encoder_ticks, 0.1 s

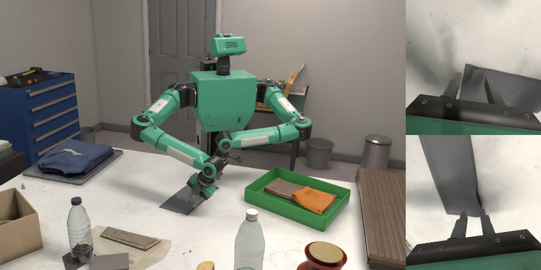R joints 82 37 -98 82 -95 103 -89, 600 -293 855, -32 -32 -89, 62 64 -45, 27. L joints 78 4 -97 99 -97 76 -37, 423 -137 850, -11 -13 -98, 75 -67 0, 50. Torso joints 622. Base. Camera 1968 -614 1687, -90 24 -35, 25 97 2
2979,2464,933,2982,972,3223,1037,27,2940,2094,944,3172,943,2912,1631,50,622,0,0,2048

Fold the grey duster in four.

2988,2503,956,3027,979,3203,1107,27,2940,2100,957,3164,960,2910,1613,50,622,0,0,2048
